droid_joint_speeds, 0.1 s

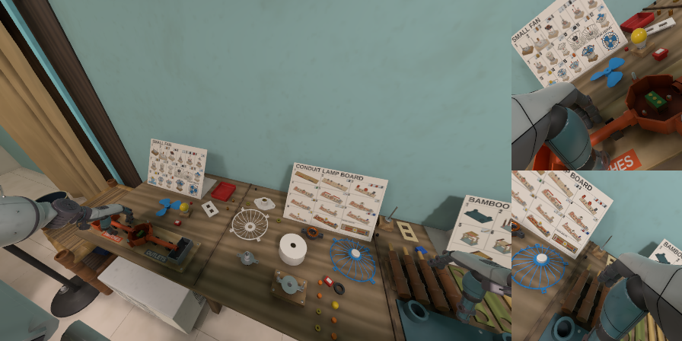R joints 31 89 -43 127 50 -50 52, 494 -430 990, -7 0 -100, 100 0 -7, 119, tips 21 -14 152, 30 130 154, 6 130 154. L joints 97 98 -131 81 144 -17 -61, 382 821 836, 0 1 -100, -100 0 0, 52, tips 21 -21 153, 34 -94 155, 9 -94 154. Torso joints 560. Base. Camera 122 29 1555, 76 27 -60, 34 -94 0

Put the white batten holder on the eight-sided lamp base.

[-0.01, 0.02, -0.01, 0.00, 0.00, 0.02, 0.01, 0.00, 0.000, 0.000, 0.000, 0.000, 0.000, 0.000, 0.000, 0.000, 0.000, -0.39, 0.17, 0.63, 0.19, -0.62, -0.16, 0.54, 0.56, 0.000, 0.000, 0.000, 0.000, 0.000, 0.000, 0.000, 0.000, 0.000, 0.000, 0.000, 0.000, 0.00]
